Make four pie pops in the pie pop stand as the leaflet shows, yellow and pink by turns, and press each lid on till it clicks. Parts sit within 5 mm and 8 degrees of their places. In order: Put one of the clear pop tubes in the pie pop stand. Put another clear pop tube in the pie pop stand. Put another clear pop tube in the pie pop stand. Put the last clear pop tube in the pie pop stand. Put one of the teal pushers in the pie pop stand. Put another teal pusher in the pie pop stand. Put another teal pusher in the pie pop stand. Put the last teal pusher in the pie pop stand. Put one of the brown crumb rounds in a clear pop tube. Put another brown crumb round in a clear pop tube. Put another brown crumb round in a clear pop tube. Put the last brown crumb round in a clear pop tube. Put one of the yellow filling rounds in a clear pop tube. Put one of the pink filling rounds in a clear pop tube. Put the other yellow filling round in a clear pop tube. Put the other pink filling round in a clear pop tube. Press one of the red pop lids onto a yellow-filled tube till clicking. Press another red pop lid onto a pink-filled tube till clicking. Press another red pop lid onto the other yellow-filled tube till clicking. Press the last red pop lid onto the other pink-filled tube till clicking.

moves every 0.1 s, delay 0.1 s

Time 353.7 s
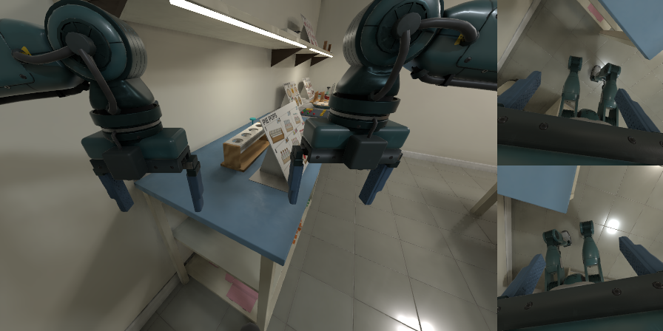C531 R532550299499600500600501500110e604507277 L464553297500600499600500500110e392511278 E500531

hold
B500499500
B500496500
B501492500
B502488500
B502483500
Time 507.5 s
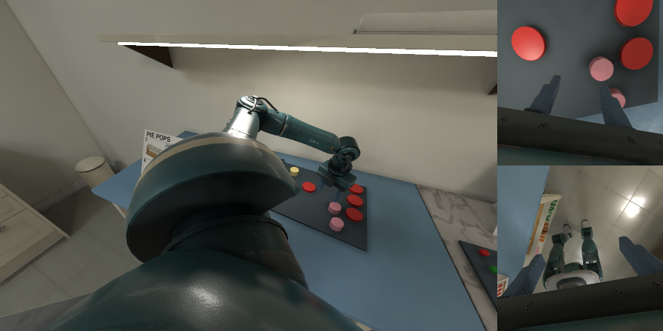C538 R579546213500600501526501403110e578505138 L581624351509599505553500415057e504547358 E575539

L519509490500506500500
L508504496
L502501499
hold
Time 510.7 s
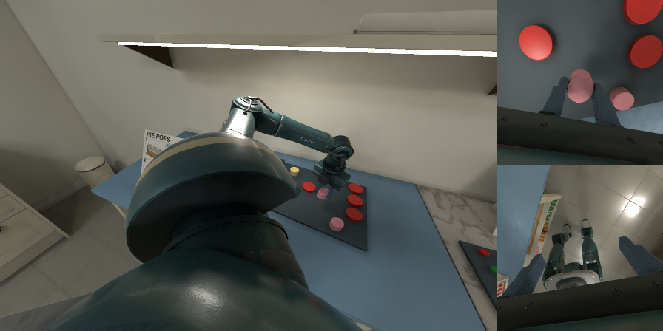C538 R579546213500600501526501403110e578505138 L566620359509599506562500422036e491546359 E575539

L453480526500484501500
L453480525500484500500
L452481525500485500500
L452481525500485501500e457499489
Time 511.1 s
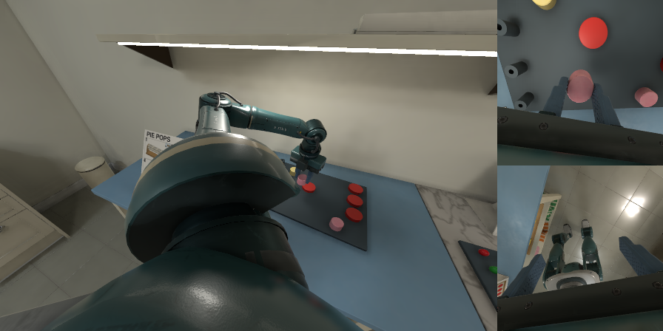C538 R579546213500600501526501403110e578505138 L549613369507599508576499435035e471543357 E575539

L453480526500484501500e460501487
Re501501500 L453480526500484500500e462503485
L453480526500485500500
L453480525500485501500
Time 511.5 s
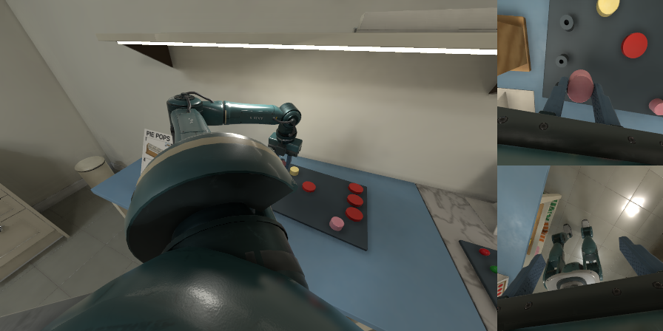C538 R579546213500600501526501403110e578505138 L529604379506599509589499454035e455544351 E575539

L453481525500484501500
L453482526500484501500
L452483526500484500500e478502485
L451486526501484500500e481504486
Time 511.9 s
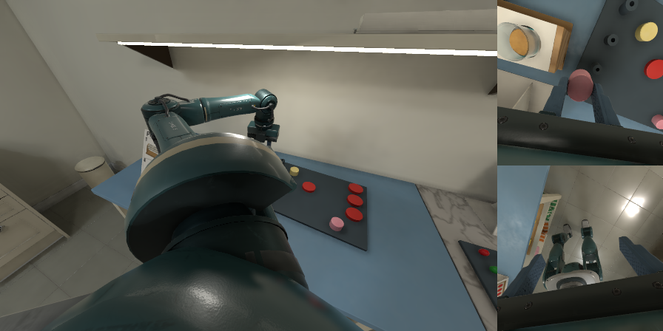C538 R579546213500600501526501403110e578505138 L510597390503600509597499475035e444544345 E575539

L451490526501484500500e483502487
Re498497500 L450494527500484501500e487501489
L449497527500484501500e490502491
L450498527501484501500
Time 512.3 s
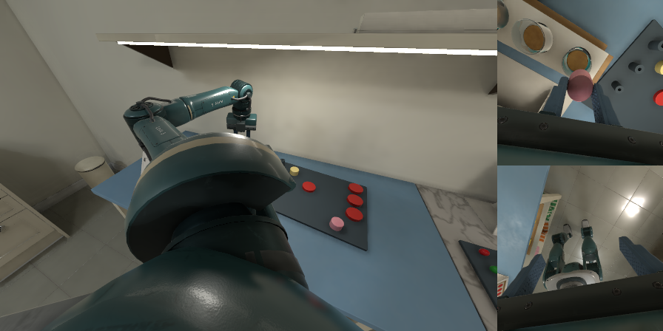C538 R579547213500600501526501403110e577505138 L486595403500600510600500501035e438546340 E575539

L450500526501484501500
L450501526501484500500
L450501526500484500500e501500501
L452502525500484500500e505500505
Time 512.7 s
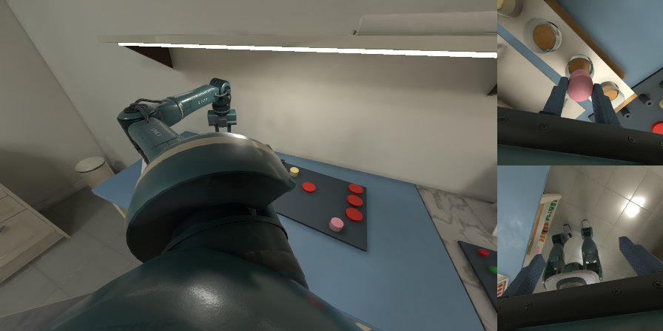C538 R579547213500600501526501403110e577504138 L468595413499600509598499521035e437545339 E575539

L458503523500486501500e508502506
L469502517501490501500e507499507
L480502511501493501500e505499504
L491500506
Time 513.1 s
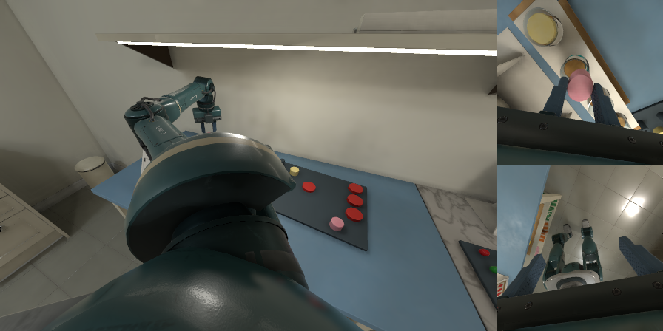C538 R579546213500600501526501403110e577504138 L454596421496600509593500538035e440544342 E575539

hold
hold
hold
L499503498500500498500
